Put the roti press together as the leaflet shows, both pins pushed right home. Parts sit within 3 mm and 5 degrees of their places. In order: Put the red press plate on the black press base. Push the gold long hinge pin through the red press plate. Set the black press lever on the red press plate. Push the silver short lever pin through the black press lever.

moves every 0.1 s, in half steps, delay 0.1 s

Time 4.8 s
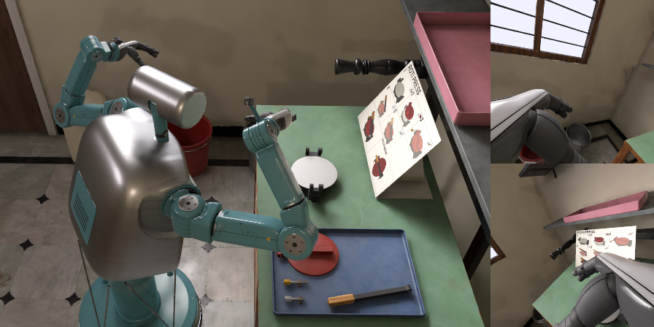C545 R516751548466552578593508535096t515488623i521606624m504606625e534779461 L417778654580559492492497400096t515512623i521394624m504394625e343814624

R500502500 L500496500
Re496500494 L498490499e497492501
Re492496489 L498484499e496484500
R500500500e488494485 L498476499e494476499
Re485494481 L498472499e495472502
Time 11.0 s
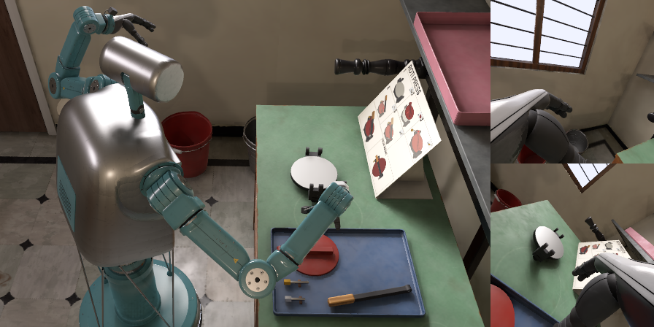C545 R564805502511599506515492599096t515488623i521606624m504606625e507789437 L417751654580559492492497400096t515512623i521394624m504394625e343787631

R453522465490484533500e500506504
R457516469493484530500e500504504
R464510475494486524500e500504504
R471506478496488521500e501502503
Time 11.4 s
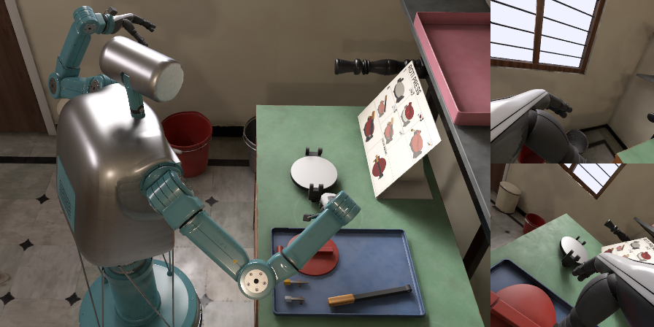C545 R555808496491600502505499600096t515488623i521606624m504606625e507790437 L417751654580559492492497400096t515512623i521394624m504394625e343787631

R476504481498490517500e501502503
R482502486498492513500e501502503
R488502492499494506500e501502503
hold
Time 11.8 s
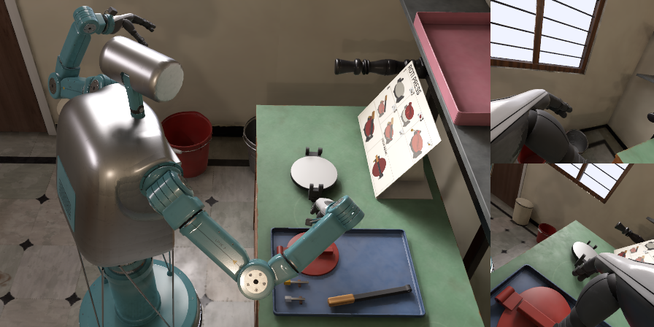C545 R551809493483599500500500600096t515488623i521606624m504606625e507791438 L417751654580559492492497400096t515512623i521394624m504394625e343787631

R498500499499500502500
hold
hold
R500528500t500502501i500498501m500498500
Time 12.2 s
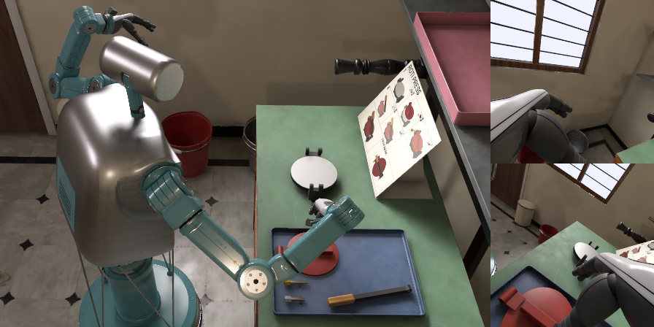C545 R551809493483598500500500600096t515488623i521606624m504606625e507791438 L417751654580559492492497400096t515512623i521394624m504394625e343787631

R500556500t500507501i500493501m500492500
R500562500t500511501i500489501m500488500
R501552498t500512501i500487500m500488500
R500530500t500512500i500489500m500488500
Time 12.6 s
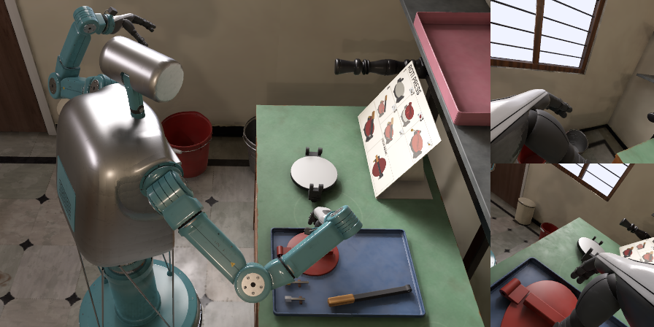C545 R551821493482598500500500600078t515500625i521592625m504594625e504795437 L417751654580559492492497400096t515512623i521394624m504394625e343787631

R500510500t500512500i500488500m500488500
Rt500511500i500488500m500488500
R500500500t500512500i500488500m500488500
Rt500511500i500488500m500488500
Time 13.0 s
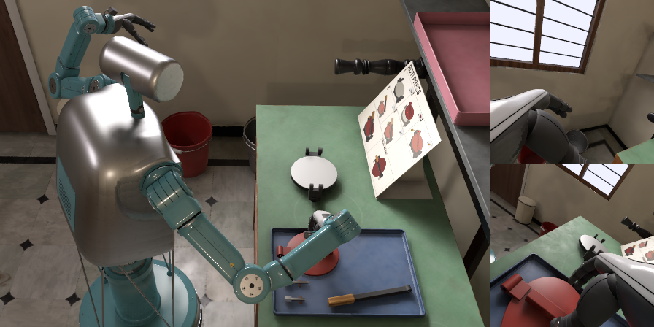C545 R551822493483598500500500600054t515512625i521580625m504581625e503796437 L417751654580559492492497400096t515512623i521394624m504394625e343787631

Rt500510500i500495500m500495500
Rt500502500i500495500m500495500
Rt500503500m500497500
Rm500499500
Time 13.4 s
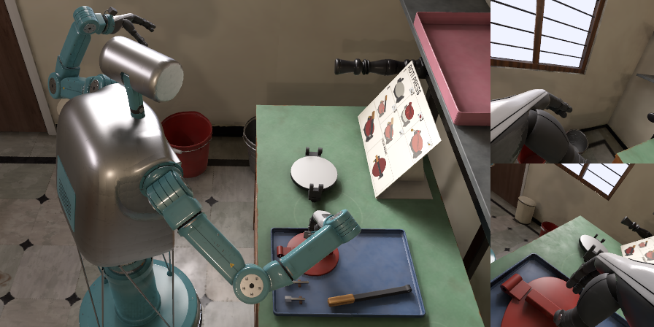C545 R551822493483598500500500600038t515520625i521572625m504573625e503796437 L417751654580559492492497400096t515512623i521394624m504394625e343787631

R500502500t500501500m500498500
R498512495t500504499i500498499
R494524490t500502500i500501500m500499500
R494532490t500501500i500501500
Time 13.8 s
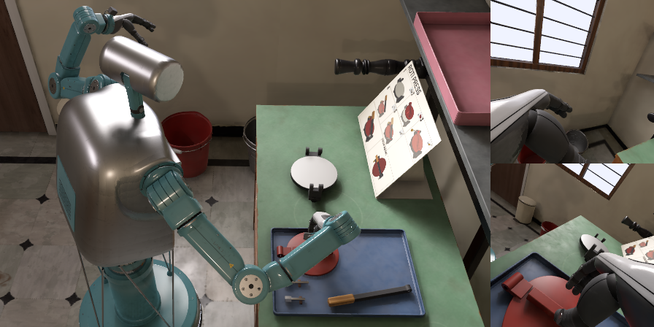C545 R550824492483598500500500600034t515523624i521570625m504571625e502796437 L417751654580559492492497400096t515512623i521394624m504394625e343787631

R496534494
R499530497
R500524500
R498514499
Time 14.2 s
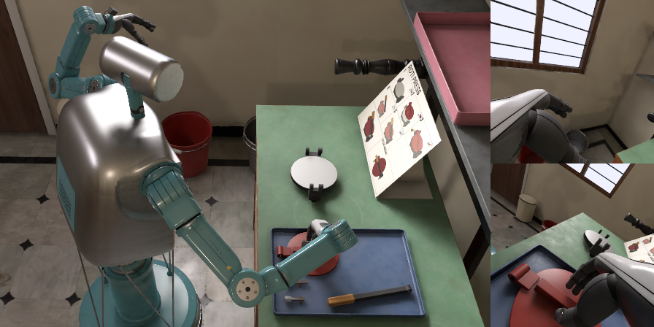C545 R550831491483598500500500600035t515522624i521572625m504572625e500798436 L417751654580559492492497400096t515512623i521394624m504394625e343787631

hold
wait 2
Rt500505500i500495500m500495500
hold
Rt500505500i500495500m500495500
